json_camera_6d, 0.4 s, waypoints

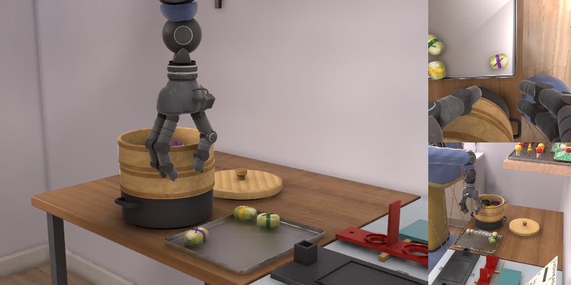R -62 47 1190, 0 97 23, -76 15 -63, 53, tips 0 -39 177, 15 37 178, -15 37 179. Base. Camera 471, -1 -98 -22
{"arm": {"position": [-0.062, 0.047, 1.190], "rotation": [0.645, 0.173, -0.744, -0.764, 0.146, -0.629], "gripper": 0.053, "thumb": [0.000, -0.039, 0.177], "index": [0.015, 0.037, 0.178], "middle": [-0.015, 0.037, 0.179]}, "base": [0.000, 0.000, 0.000]}

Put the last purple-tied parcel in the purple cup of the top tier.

{"arm": {"position": [-0.037, 0.151, 1.192], "rotation": [0.847, 0.111, -0.521, -0.532, 0.190, -0.825], "gripper": 0.053, "thumb": [0.000, -0.039, 0.177], "index": [0.015, 0.037, 0.178], "middle": [-0.015, 0.037, 0.178]}, "base": [0.000, 0.000, -0.001]}
